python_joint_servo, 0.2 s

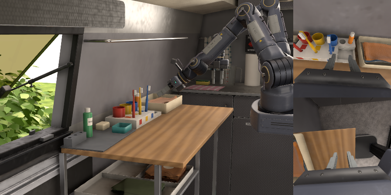R joints 28 16 26 113 -33 56 -74, 391 -284 982, 0 0 -100, -100 0 0, 30. L joints -60 64 -53 106 -6 -13 41, 598 47 954, 79 0 -62, -1 -100 0, 40. Torso joints 540. Base. Camera 9 1850 1239, 34 -93 -16, -94 -35 0
right.servo_j([0.495, 0.277, 0.446, 1.974, -0.576, 0.975, -1.294])
right.gripper.move(0.030)
left.servo_j([-1.047, 1.118, -0.930, 1.852, -0.106, -0.224, 0.717])
left.gripper.move(0.040)
torso.move(0.540)
base.move(0.000, 0.000, 0.000)

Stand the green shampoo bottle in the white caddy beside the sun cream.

left.servo_j([-0.998, 1.073, -0.941, 1.907, -0.134, -0.292, 0.683])
